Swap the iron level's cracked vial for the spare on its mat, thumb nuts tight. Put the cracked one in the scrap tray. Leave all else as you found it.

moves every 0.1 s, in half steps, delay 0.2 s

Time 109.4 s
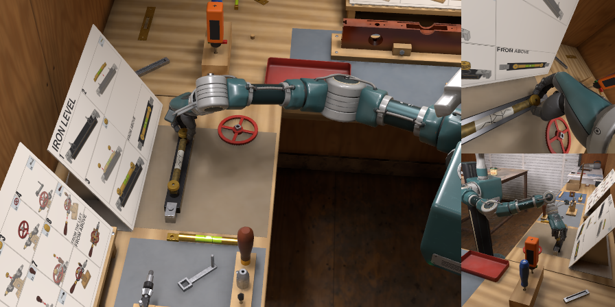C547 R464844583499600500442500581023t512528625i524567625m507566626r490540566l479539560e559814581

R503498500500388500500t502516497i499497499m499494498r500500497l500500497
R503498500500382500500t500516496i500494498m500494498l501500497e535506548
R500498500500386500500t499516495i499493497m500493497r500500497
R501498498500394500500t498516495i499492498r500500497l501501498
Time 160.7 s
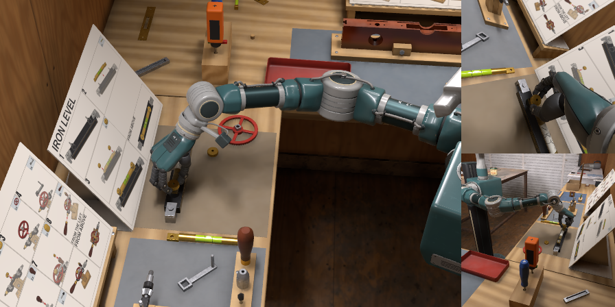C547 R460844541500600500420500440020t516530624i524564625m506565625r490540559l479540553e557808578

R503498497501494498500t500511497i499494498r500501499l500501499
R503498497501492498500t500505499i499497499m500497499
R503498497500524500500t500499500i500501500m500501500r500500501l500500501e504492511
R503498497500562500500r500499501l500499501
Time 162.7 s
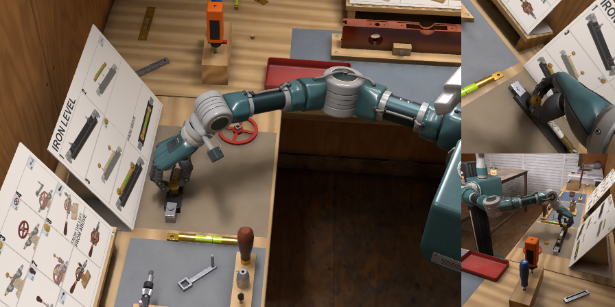C547 R460844541500600501405501467021t516529623i524566625m506565625r491540561l479540555e558808580

R503500497500472500500t500499500i500501500m500501500
R503498497501526498500t500498500i500502500m500502500
R503498497501568498500t500498500i500503500m500502500
R503498500500590500500
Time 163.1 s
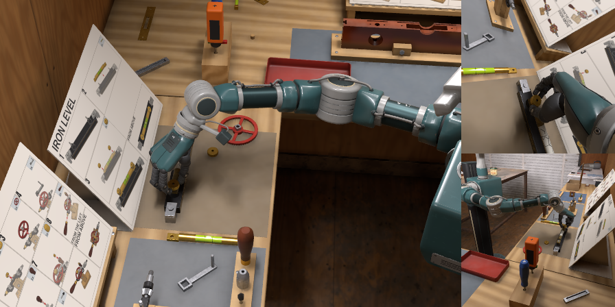C547 R459844540500600500422500438024t516527624i524566625m506566625r490540562l479540556e556809576

R501500498499596502500m500501500e503496505
R501498496499600502500t499500501i500500501m500498500r500500504l500499504
R500500494500608500500t499503501i500497501m500495500
R500496494500616500500i500496500m500495500
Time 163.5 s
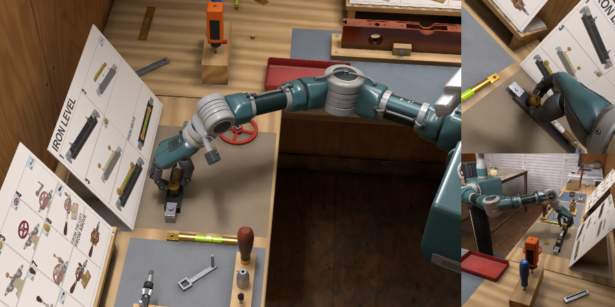C547 R460845541500600500400500494027t516526624i524569625m506568625r490540562l479540556e558807581

R501498496502588501500t499505500i500494500m500495500
Rt500501500i500494500m500499500
R503500500501478498500t501503499i500499499m500497498
R503500500500428497500t502510497i499498498m500494497r500500499l500500499
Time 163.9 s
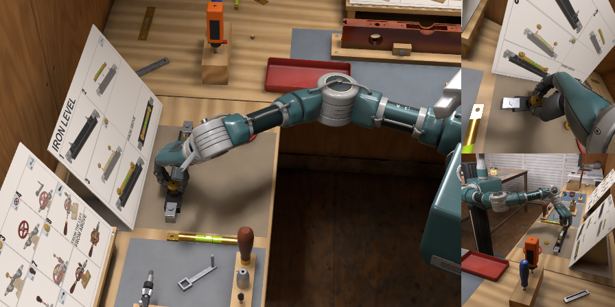C547 R459844540499600500417499556023t514527625i524565626m506565626r490540566l479539560e553804570

R503500500500400500500t502514496i499496498m500493497r500500497l501500497
R503498497500396500500i499494499
R503498497500398500500t500513496i499492498m500493497r500500497l501501497
R501498496500402500500t500514496i499491498m500492497r500500497l501500497
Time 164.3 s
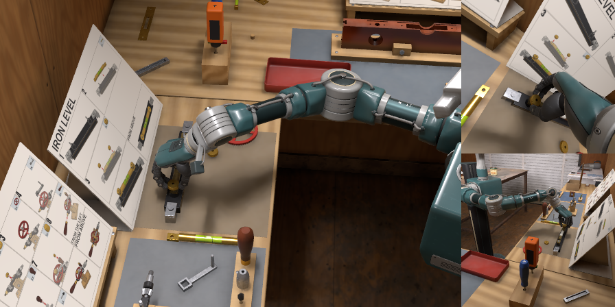C547 R460844541500600500401500511021t516529624i524566625m506564625r490540564l479539558e556807577

R503498497499406502500t500515496m500491497e492486488
R504498495499422502500t500508498i499496499m500496499r500500499l500500499
R504498495499448502500t501500500i500501500m499500500r500500502l500500501
R504500495500492500500t501499500i500501500m500501500r500500502
